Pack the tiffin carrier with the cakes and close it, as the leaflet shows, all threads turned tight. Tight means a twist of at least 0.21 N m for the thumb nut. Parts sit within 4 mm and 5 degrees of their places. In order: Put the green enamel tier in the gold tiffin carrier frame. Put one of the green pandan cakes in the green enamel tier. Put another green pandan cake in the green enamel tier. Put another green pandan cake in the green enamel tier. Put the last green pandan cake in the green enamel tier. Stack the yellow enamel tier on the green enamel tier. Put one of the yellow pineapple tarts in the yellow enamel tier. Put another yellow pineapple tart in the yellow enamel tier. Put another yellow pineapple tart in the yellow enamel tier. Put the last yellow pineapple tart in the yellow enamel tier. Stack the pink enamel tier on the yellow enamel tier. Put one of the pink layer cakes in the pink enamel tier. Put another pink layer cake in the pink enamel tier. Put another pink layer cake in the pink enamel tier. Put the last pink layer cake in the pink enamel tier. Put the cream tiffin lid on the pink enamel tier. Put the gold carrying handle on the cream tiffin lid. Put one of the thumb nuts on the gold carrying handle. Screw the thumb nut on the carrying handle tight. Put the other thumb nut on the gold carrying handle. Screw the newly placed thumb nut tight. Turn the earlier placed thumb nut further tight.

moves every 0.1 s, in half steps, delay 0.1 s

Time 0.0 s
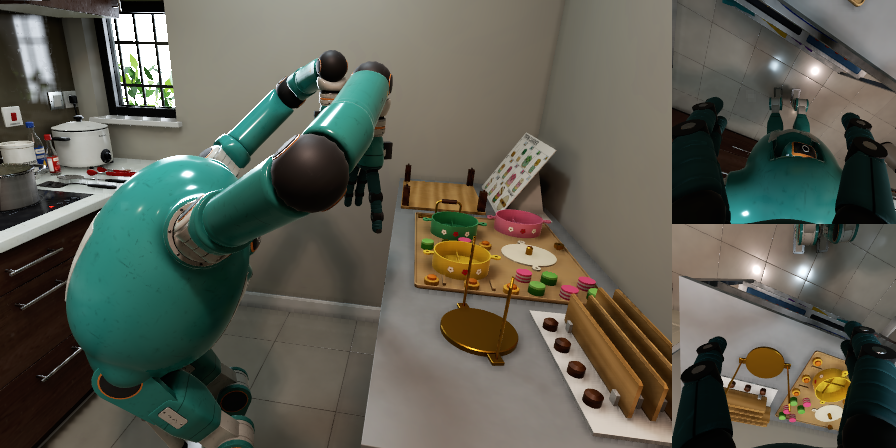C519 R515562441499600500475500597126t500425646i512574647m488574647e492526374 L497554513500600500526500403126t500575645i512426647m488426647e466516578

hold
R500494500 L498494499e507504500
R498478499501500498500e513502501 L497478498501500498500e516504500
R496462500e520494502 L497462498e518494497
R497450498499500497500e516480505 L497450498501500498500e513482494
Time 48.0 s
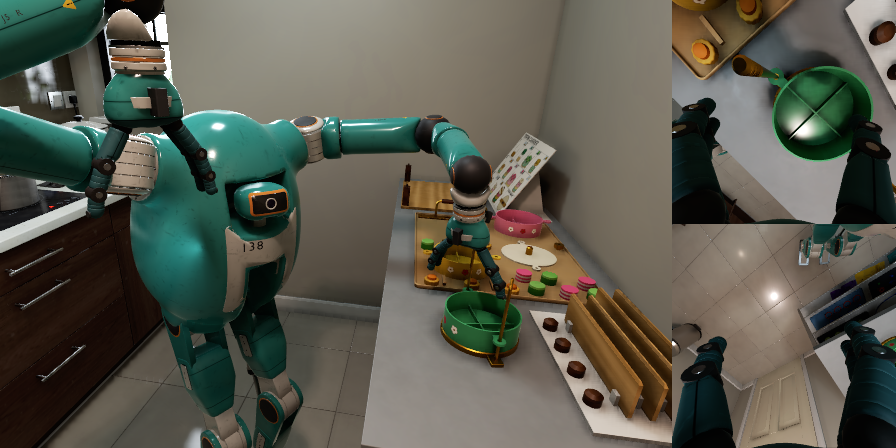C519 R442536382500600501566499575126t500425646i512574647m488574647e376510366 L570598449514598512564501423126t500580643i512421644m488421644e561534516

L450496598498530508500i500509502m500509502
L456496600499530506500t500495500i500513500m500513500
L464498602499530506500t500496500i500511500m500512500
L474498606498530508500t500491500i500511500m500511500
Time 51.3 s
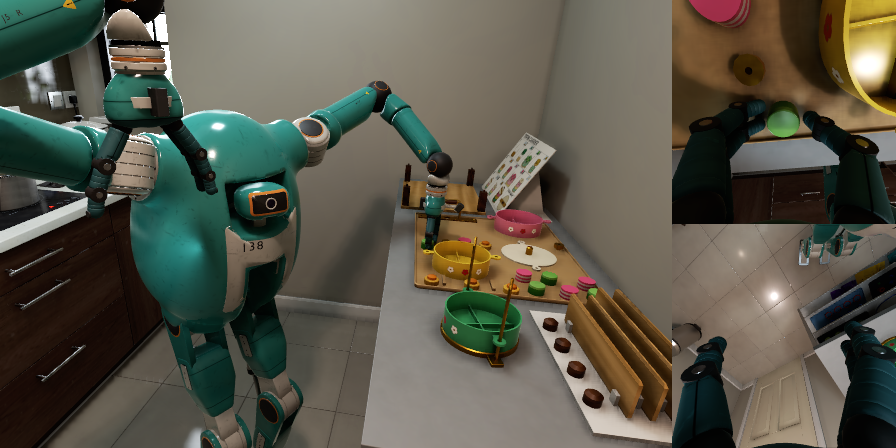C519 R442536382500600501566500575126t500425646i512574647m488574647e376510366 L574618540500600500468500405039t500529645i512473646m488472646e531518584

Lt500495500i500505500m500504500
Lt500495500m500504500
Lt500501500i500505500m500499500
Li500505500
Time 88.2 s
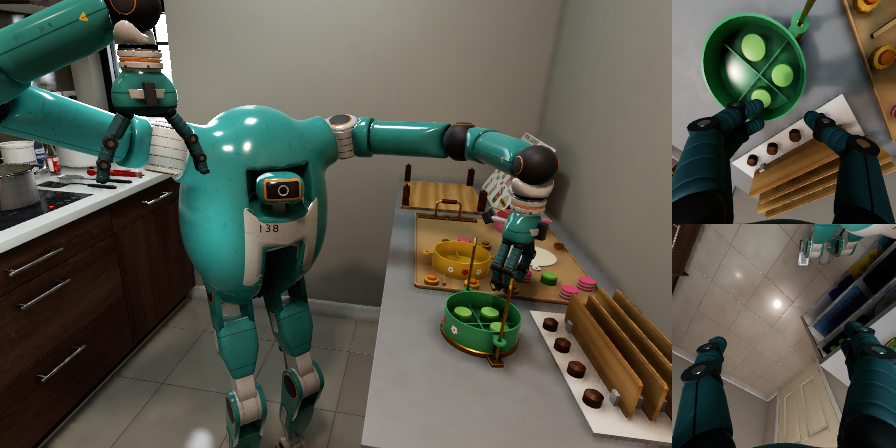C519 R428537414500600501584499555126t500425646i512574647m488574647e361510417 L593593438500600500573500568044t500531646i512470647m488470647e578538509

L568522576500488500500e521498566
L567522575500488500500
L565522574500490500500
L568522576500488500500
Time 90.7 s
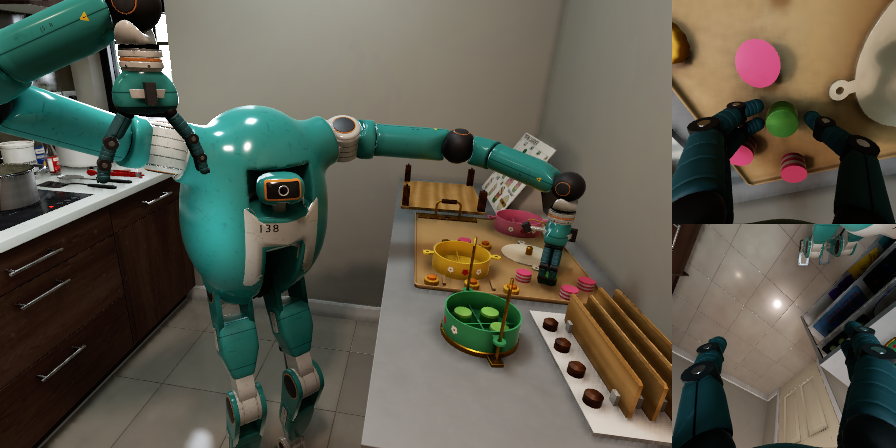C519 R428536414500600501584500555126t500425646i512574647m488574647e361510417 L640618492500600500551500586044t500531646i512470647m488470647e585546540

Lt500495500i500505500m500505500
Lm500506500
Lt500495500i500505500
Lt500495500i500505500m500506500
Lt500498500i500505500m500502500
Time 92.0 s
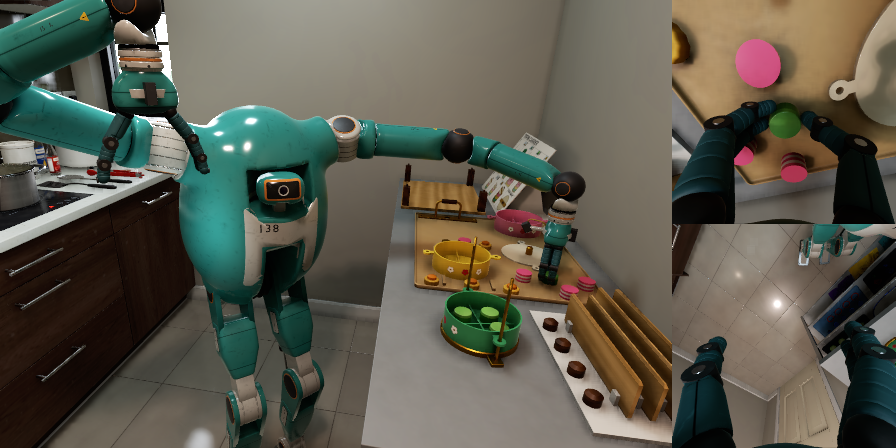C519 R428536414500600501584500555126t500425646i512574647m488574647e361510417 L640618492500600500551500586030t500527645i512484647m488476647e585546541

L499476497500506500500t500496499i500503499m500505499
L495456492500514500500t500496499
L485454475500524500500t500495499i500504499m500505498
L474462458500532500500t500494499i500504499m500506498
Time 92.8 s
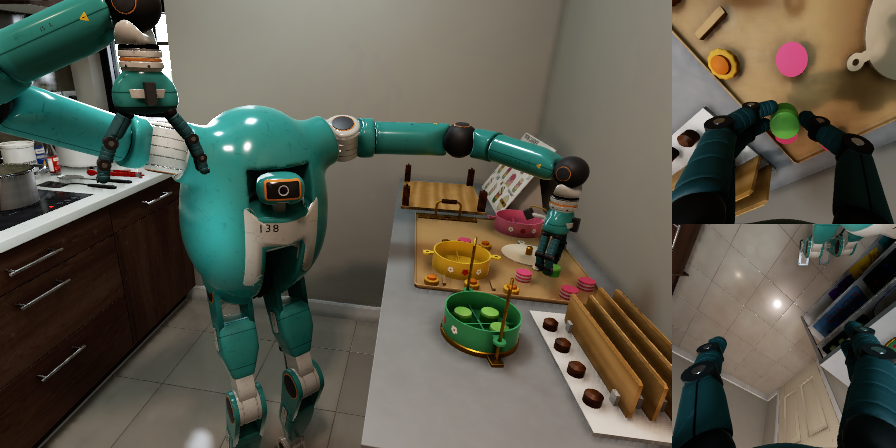C519 R428536414500600501584500555126t500425646i512574647m488574647e361510417 L633606480500600500575500566026t500525645i512485646m488478646e585542537

L464482443500536500500
L464482443500536500500
L461482444500536500500
L459482445500536500500
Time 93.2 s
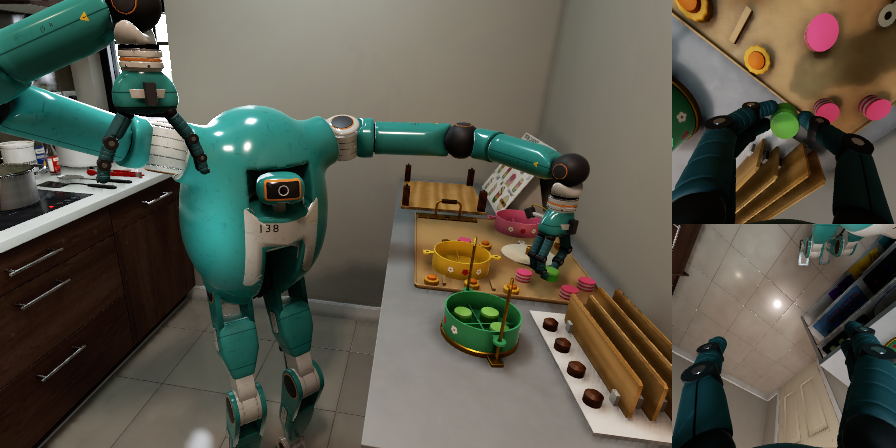C519 R428536414500600501584500555126t500425646i512574647m488574647e361510417 L625602468500600500590500543025t500524645i512485646m488478647e584541530

L458482446500536500500
L456482450500536500500
L454482453500536500500
L451482454500536500500
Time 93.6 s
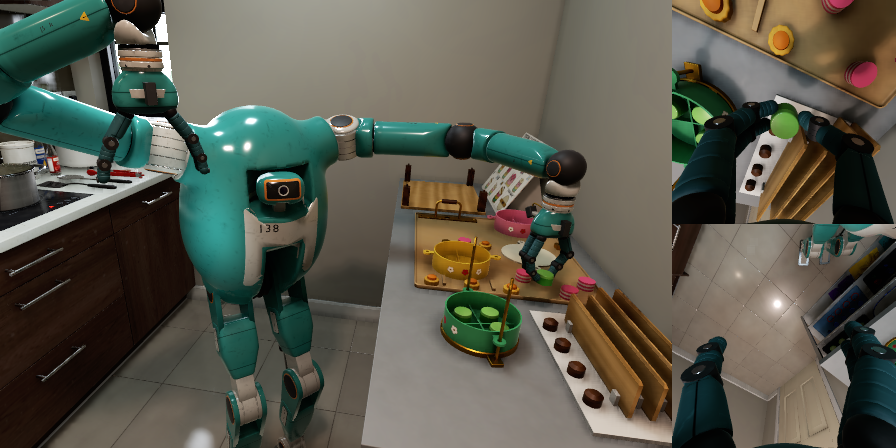C519 R428536414500600501584500555126t500425646i512574647m488574647e361510417 L616598456500600500599500516024t500524645i512486646m488479647e583540523

L450482456500536500500
L447482456500536500500
L445482460500536500500
L444482461500536500500e491486473
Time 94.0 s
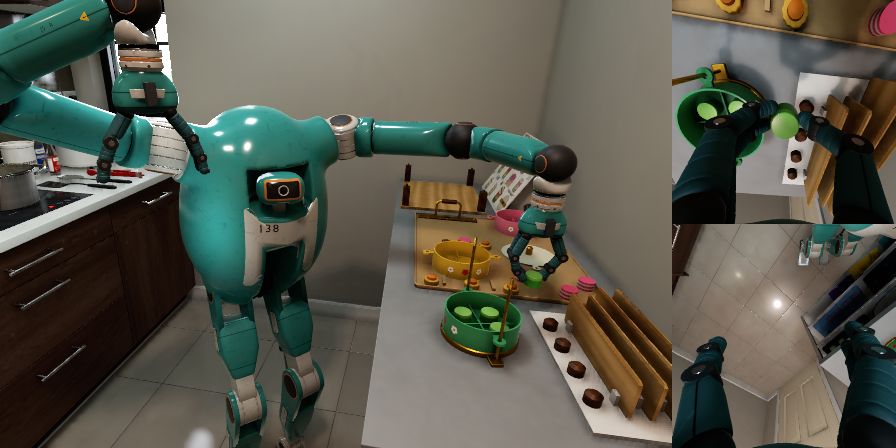C519 R428536414500600501584500555126t500425646i512574647m488574647e361510417 L604594446500600500599500489024t500524645i512486646m488479647e581539517

L442482465500534500500
L441482466500534500500
L440484468501536503500
L441484466501536503500
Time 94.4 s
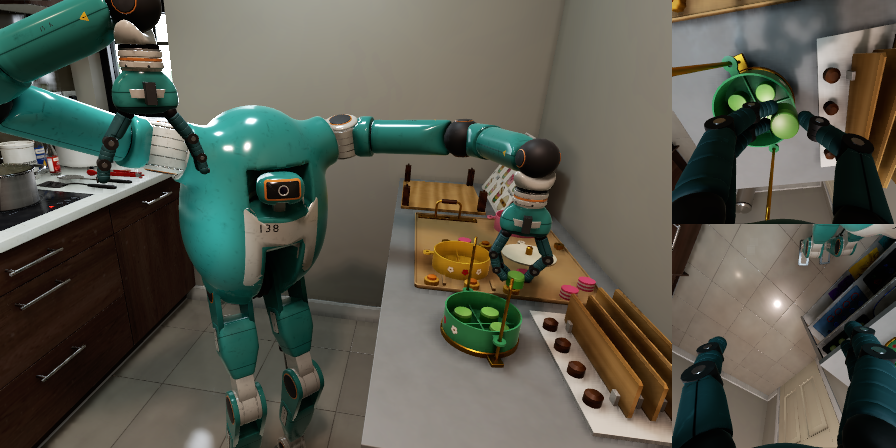C519 R428536414500600501584500555126t500425646i512574647m488574647e361510417 L592590438501600500593499462024t500524645i512486646m488479647e579536511

L441490466500536500500
L440500468500536500500
L448522473500536500500
L460544478500534500500
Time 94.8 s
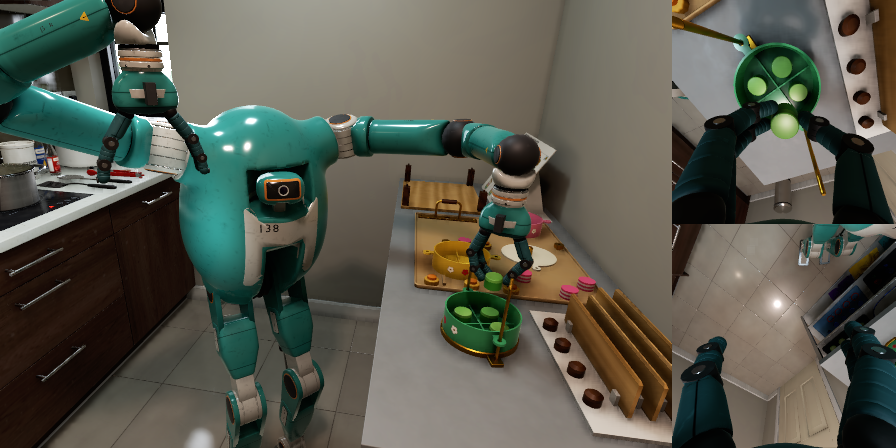C519 R428536414500600501584500555126t500425646i512574647m488574647e361510417 L578588431500600500579500438024t500524645i512486646m488479647e576536505

L477552488500522500500
L491548495499510502500
L498530499
hold
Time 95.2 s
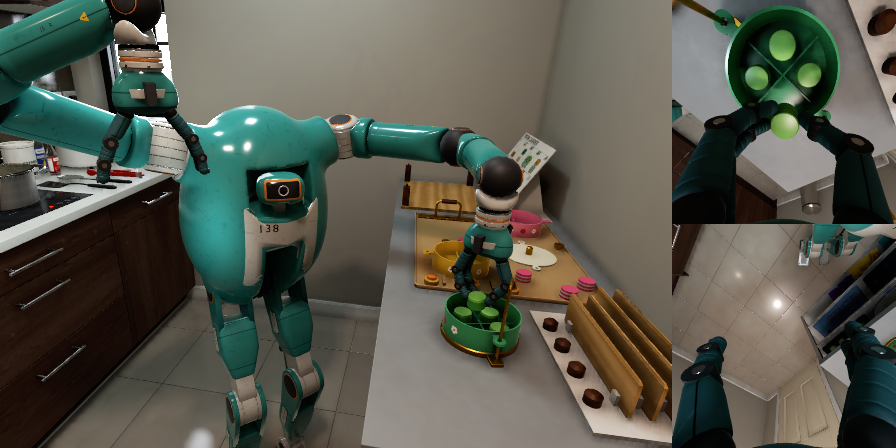C519 R428536414500600501584500555126t500425646i512574647m488574647e361510417 L572598428500600500566500425024t500524645i512486646m488479647e575541502

hold
hold
L502520501
L502538501
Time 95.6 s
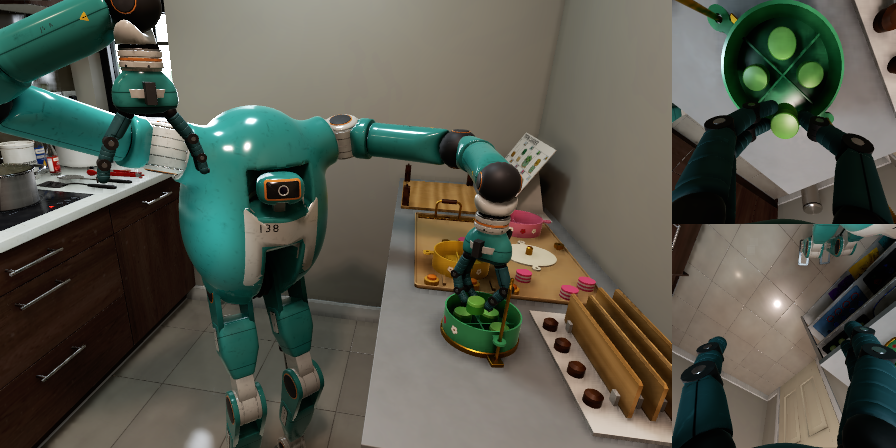C519 R428536414500600501584500555126t500425646i512574647m488574647e361510417 L572600427500600500566500425024t500524645i512486646m488479647e575541502

L501548503501500498500
L500546500
L500538500
L500526500
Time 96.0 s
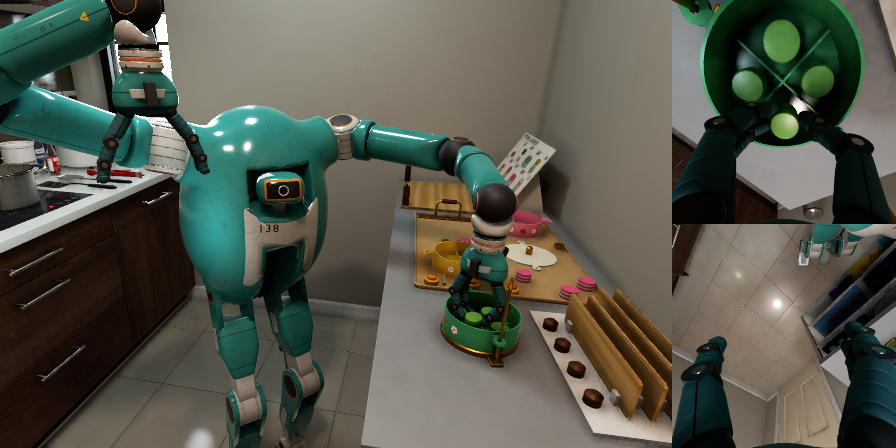C519 R428536414500600501584500555126t500425646i512574647m488574647e361510417 L573610428500600500566500425024t500524645i512486646m488479647e574546502

L500518500
L500512500
L500506500
hold
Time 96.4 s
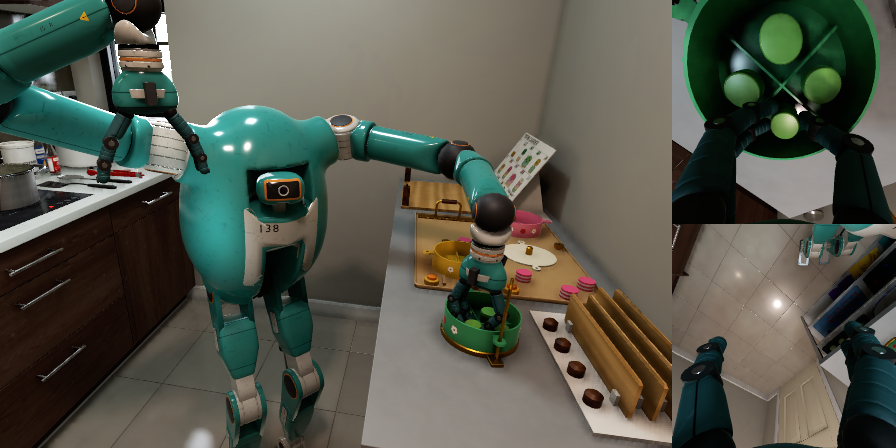C519 R428536414500600501584500555126t500425646i512574647m488574647e361510417 L573614428500600500566500425024t500524645i512486646m488479647e574548501

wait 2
Lt500506500i500497500m500496500
Li500497499
Lm500497499
Li500497500m500498500
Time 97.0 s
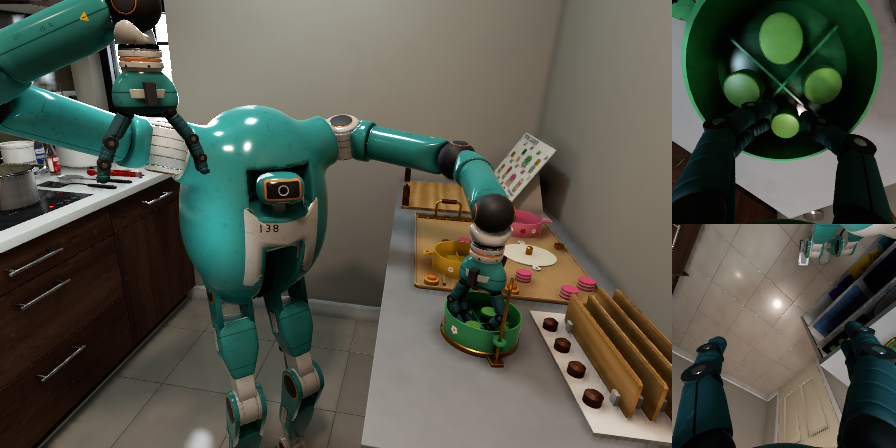C519 R428536414500600501584500555126t500425646i512574647m488574647e361510417 L573614428500600500566500425030t500527645i512484646m488477647e574548501

Lt500500501i500498501
Li500500501
Li500500501
hold
Lm500501500
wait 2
L500472500
L500444500
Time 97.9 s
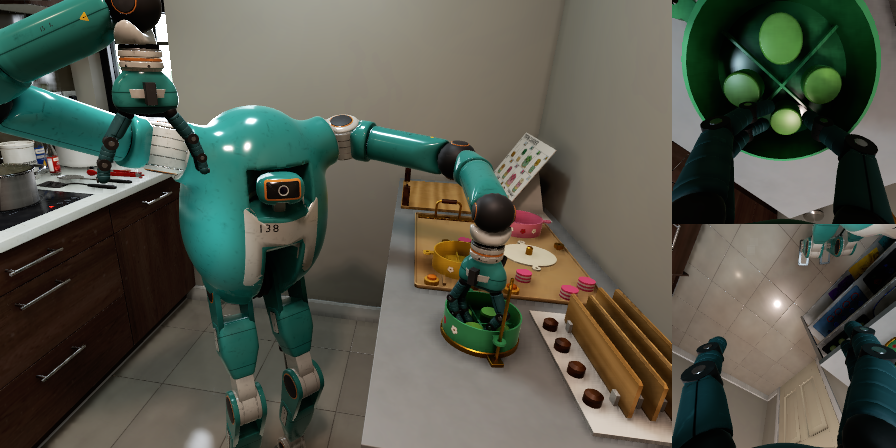C519 R428536414500600501584500555126t500425646i512574647m488574647e361510417 L573613428500600501566500425033t500529646i512482646m488476647e574548501

L500428500
L499434502
L500458500
hold
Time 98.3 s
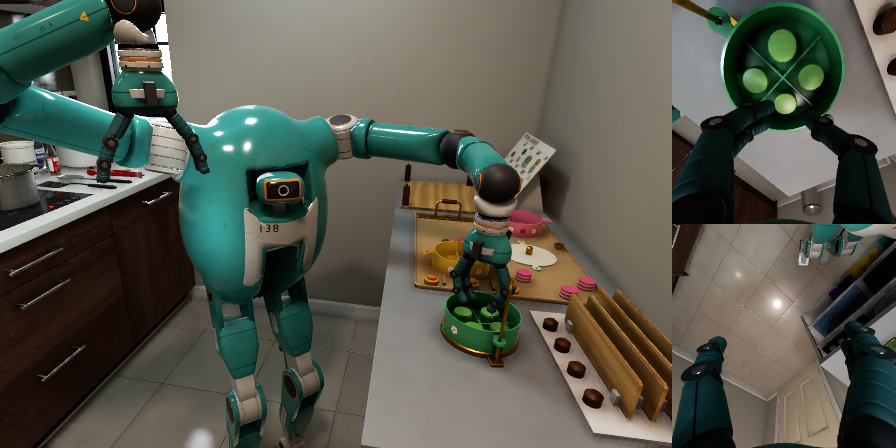C519 R428536414500600501584500555126t500425646i512574647m488574647e361510417 L573599428500600500566500425033t500529646i512482646m488476647e575542502

hold
hold
L500474500t500501500i500489500m500495500
L500446500t500509500i500481500m500487500
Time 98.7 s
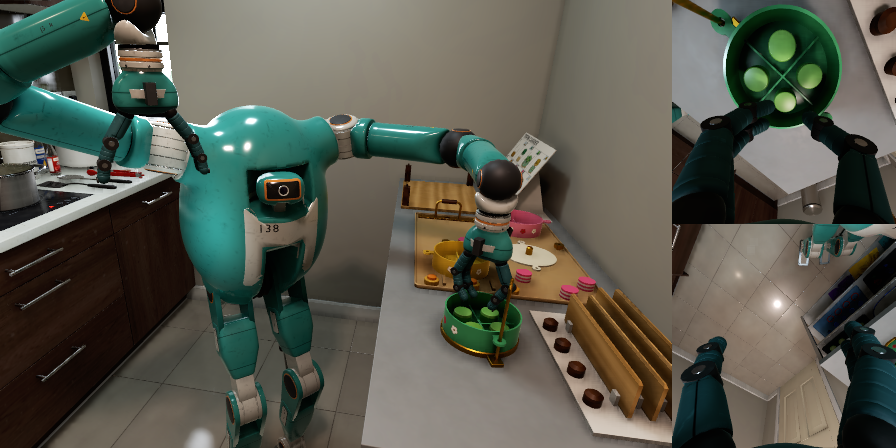C519 R429537414500600501584500555126t500425646i512574647m488574647e361510417 L573598428500600500566500425033t500529646i512482646m488476647e575541502

L501422503t500518500i500474500m500479500
L503412511t500524500i500472500m500474500
L507410530t500527500i500472500m500472500
L508422552500502500500t500528500i500474500m500472500
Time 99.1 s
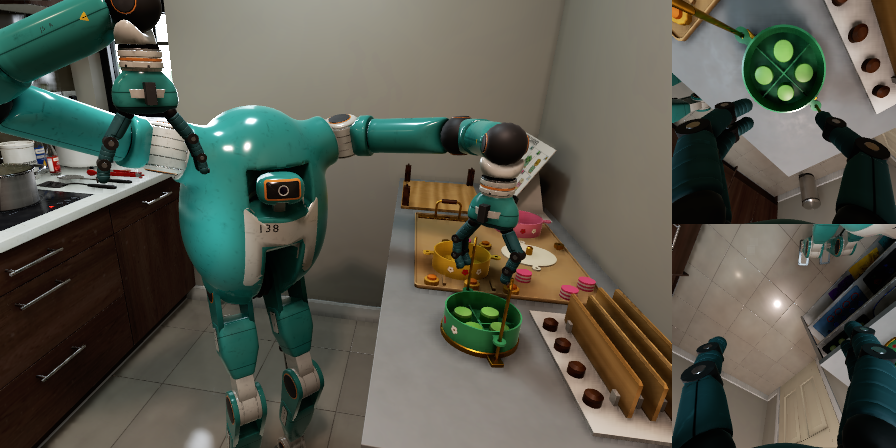C519 R428536414500600501584500555126t500425646i512574647m488574647e361510417 L573580430500600500566500425078t500548646i512453647m488453647e575533503

L514450574t500526497i500476498m500472496
L517480592502502501500t500526491i500472491m500473491
L518506597502504501500t500523488i500475488m500477488
L518520597
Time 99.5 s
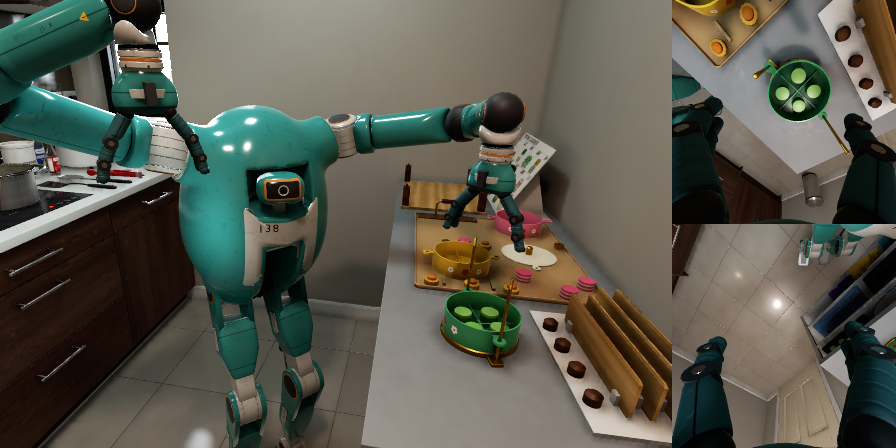C519 R428537414500600501584499555126t500425646i512574647m488574647e361510417 L576572447501600500565499424126t500581642i512421643m488419643e580528517

L517532595501502503500m500492494
L517536592501504503500
L516540589
L514546588500502500500
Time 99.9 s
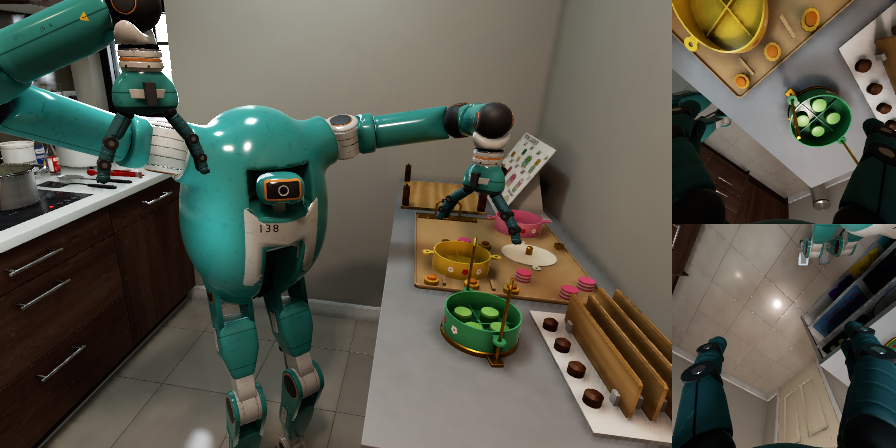C519 R428536414500600501584499555126t500425646i512574647m488574647e361510417 L580579468501600500563499422126t500593634i512409635m488408635e584529539

L515548586502502501500
L516550585501504503500
L516552585
L515552586500502500500
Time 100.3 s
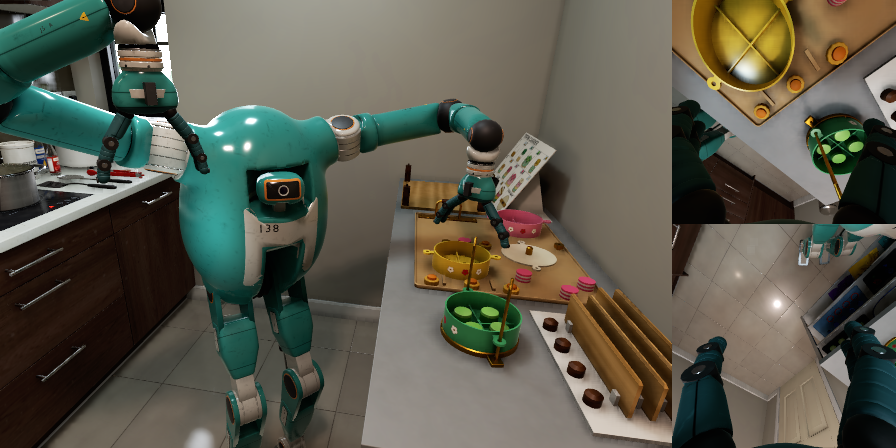C519 R428536414500600501584499555126t500425646i512574647m488574647e361510417 L584589487500600500561500421126t500593634i512408635m488408635e582528559

L515552584500502500500
L514550581500502500500
L512540566500502500500
L508528545500502500500
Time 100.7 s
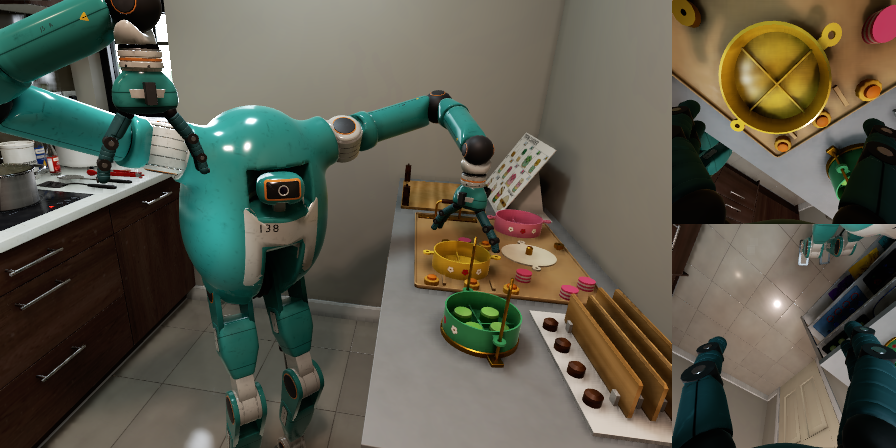C519 R428536414500600501584499555126t500425646i512574647m488574647e361510417 L587601505500600500560500420126t500593634i512408635m488408635e576523574

L504516524
hold
hold
hold
hold
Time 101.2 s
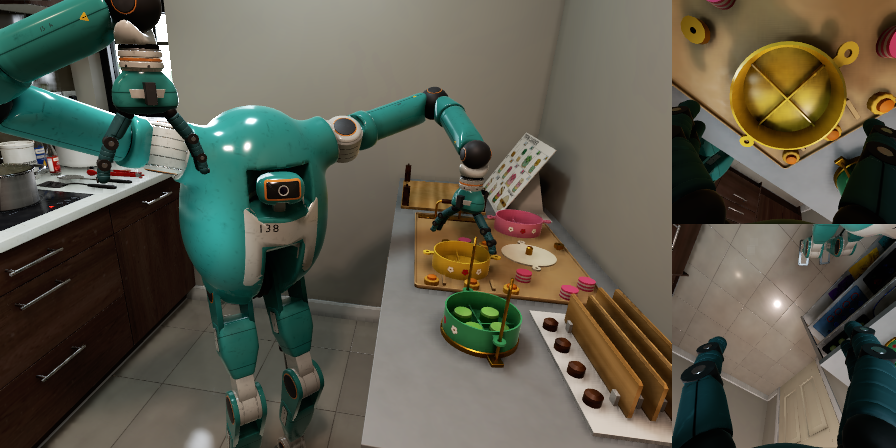C519 R428536414500600501584500555126t500425646i512574647m488574647e361510417 L588603509500600500559500419126t500593634i512408635m488408635e574521578

L505518496
L507538492
L506544494501502503500
L503538499
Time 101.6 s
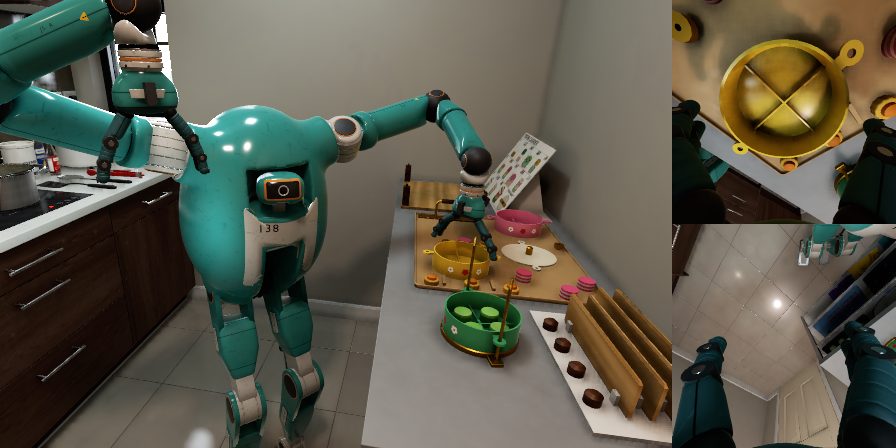C519 R428536414500600501584500555126t500425646i512574647m488574647e361510417 L589609508500600500559500419126t500593634i512408635m488408635e575523577

L500522500
hold
hold
hold
